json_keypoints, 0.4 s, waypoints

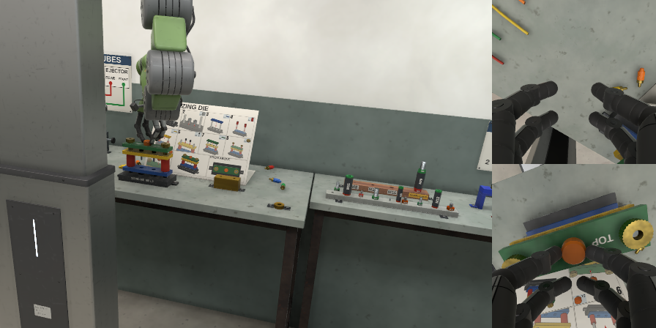R 398 -6 154, 1 0 -100, 28 96 0, 23, tips 19 -19 147, 18 20 147, -18 10 144, -18 -11 144. L 447 264 186, 0 0 -100, 58 -82 0, 35, tips 18 25 146, 18 -25 146, -18 -26 147, -18 25 146. Base. Camera -844 -605 499, 94 18 -30, 22 -97 7
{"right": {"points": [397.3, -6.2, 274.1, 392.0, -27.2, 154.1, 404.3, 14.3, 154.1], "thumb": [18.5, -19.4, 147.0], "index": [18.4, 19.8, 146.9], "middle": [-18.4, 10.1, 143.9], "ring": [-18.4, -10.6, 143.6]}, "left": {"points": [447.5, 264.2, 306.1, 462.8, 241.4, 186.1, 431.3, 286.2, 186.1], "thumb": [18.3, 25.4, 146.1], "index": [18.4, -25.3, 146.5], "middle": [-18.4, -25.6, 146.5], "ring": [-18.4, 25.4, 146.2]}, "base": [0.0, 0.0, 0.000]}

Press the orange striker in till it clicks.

{"right": {"points": [397.3, -6.1, 276.5, 394.3, -18.3, 156.5, 401.5, 5.8, 156.5], "thumb": [18.5, -12.0, 144.5], "index": [18.4, 9.9, 143.7], "middle": [-18.4, 9.4, 143.8], "ring": [-18.4, -10.2, 143.5]}, "left": {"points": [446.9, 264.1, 306.2, 462.0, 241.7, 186.2, 430.9, 285.9, 186.2], "thumb": [18.2, 25.0, 146.1], "index": [18.4, -25.2, 146.5], "middle": [-18.4, -25.1, 146.5], "ring": [-18.4, 25.3, 146.3]}, "base": [0.0, -0.1, 0.000]}
